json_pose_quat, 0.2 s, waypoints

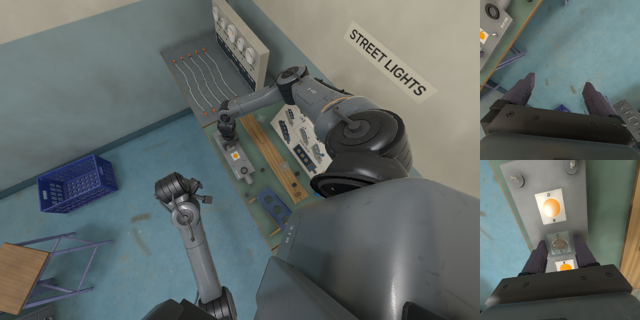R 411 -400 844, 0 -1 -100, -59 -80 0, 51. L 388 -53 1056, 0 0 -100, 0 100 0, 94. Base. Camera 183 -50 1725, 15 -31 -94, -91 -42 0
{"right": {"position": [0.411, -0.400, 0.844], "rotation": [0.002, 0.950, -0.312, 0.003], "gripper": 0.051}, "left": {"position": [0.388, -0.053, 1.056], "rotation": [0.000, 0.000, -1.000, 0.000], "gripper": 0.094}, "base": [0.000, 0.000, 0.000]}

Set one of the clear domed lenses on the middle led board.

{"right": {"position": [0.411, -0.400, 0.843], "gripper": 0.060}}
